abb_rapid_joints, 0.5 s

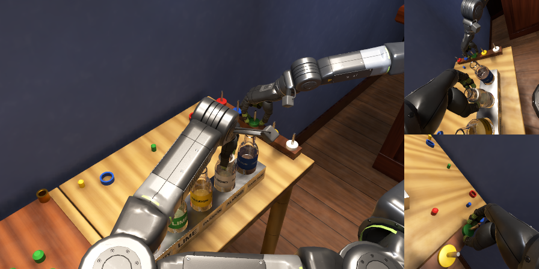R joints 97 35 -104 93 -112 43 -143, 576 -79 43, 6 3 -100, 84 54 7, 28, tips 15 24 125, 24 67 126, 6 67 125, -10 40 66, -21 39 59. L joints 104 60 -88 123 89 -61 18, 420 153 152, 0 1 -100, -68 73 1, 33, tips 15 -22 124, 24 -70 125, 6 -70 125, -10 -43 56, -22 -42 51. Torso joints 262. Base. Camera -27 530 775, 60 -41 -69, -56 -83 0
T_ROB_R: MoveAbsJ [97.3,34.9,-103.6,93.1,-112.0,42.7,-142.7], vmax, fine, tool0;
T_ROB_R: g_MoveTo 28.3;
T_ROB_R: Set_thumb [15.1,23.6,125.0];
T_ROB_R: Set_index [24.0,66.7,126.0];
T_ROB_R: Set_middle [6.1,67.2,125.5];
T_ROB_R: Set_ring [-9.9,40.1,65.8];
T_ROB_R: Set_little [-21.5,39.2,59.2];
T_ROB_L: MoveAbsJ [104.0,60.0,-88.0,122.7,89.1,-61.5,18.2], vmax, fine, tool0;
T_ROB_L: g_MoveTo 33.3;
T_ROB_L: Set_thumb [14.8,-22.1,124.4];
T_ROB_L: Set_index [24.4,-70.3,125.3];
T_ROB_L: Set_middle [5.9,-70.4,124.9];
T_ROB_L: Set_ring [-10.4,-43.3,55.6];
T_ROB_L: Set_little [-22.0,-41.6,50.9];
Set_torso [262.1];
Set_base [0.0,0.0,0.0];

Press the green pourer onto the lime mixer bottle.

T_ROB_R: g_MoveTo 11.1;
T_ROB_R: Set_thumb [17.1,47.8,116.7];
T_ROB_R: Set_index [21.9,55.6,121.7];
T_ROB_R: Set_middle [6.2,58.3,120.8];
T_ROB_R: Set_ring [-9.8,40.1,61.7];
T_ROB_R: Set_little [-20.5,39.2,56.2];
T_ROB_L: MoveAbsJ [108.8,59.1,-83.8,118.5,95.5,-68.0,17.4], vmax, fine, tool0;
T_ROB_L: g_MoveTo 49.0;
T_ROB_L: Set_thumb [14.7,-14.6,124.4];
T_ROB_L: Set_index [24.5,-79.0,125.3];
T_ROB_L: Set_middle [5.8,-78.3,125.0];
T_ROB_L: Set_ring [-10.4,-41.5,61.3];
T_ROB_L: Set_little [-21.5,-39.5,54.6];
Set_base [0.1,0.1,0.0];
